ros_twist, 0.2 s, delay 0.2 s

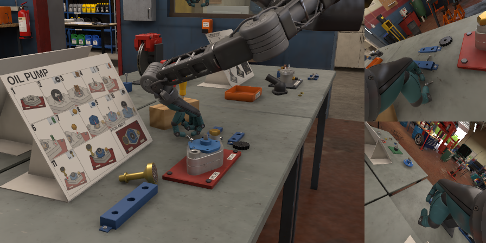R 441 -418 388, 1 -1 -100, 100 2 1, 13, tips 17 27 107, 17 67 108, 6 43 74, -10 41 66. L 448 273 2, 0 1 -100, 89 45 1, 8, tips 17 -30 106, 18 -64 108, 6 -43 74, -10 -40 66. Base. Camera 397 1468 417, 6 -96 -29, -100 -6 1

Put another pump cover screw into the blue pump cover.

right_twist: {linear: {x: 0.000, y: 0.000, z: 0.000}, angular: {x: 0.00, y: 0.00, z: 0.00}}
right_gripper: {position: 0.013}
right_thumb: {thumb_x: 0.000, thumb_y: 0.000, thumb_z: 0.000}
right_index: {index_x: 0.000, index_y: 0.000, index_z: 0.000}
right_middle: {middle_x: 0.000, middle_y: 0.000, middle_z: 0.000}
right_ring: {ring_x: 0.000, ring_y: 0.000, ring_z: 0.000}
left_twist: {linear: {x: 0.000, y: -0.006, z: -0.004}, angular: {x: 0.00, y: 0.00, z: 0.00}}
left_gripper: {position: 0.008}
left_thumb: {thumb_x: 0.000, thumb_y: 0.000, thumb_z: 0.000}
left_index: {index_x: 0.000, index_y: 0.000, index_z: 0.000}
left_middle: {middle_x: 0.000, middle_y: 0.000, middle_z: 0.000}
left_ring: {ring_x: 0.000, ring_y: 0.000, ring_z: 0.000}
cmd_vel: {linear: {x: 0.000, y: 0.000}, angular: {z: 0.00}}
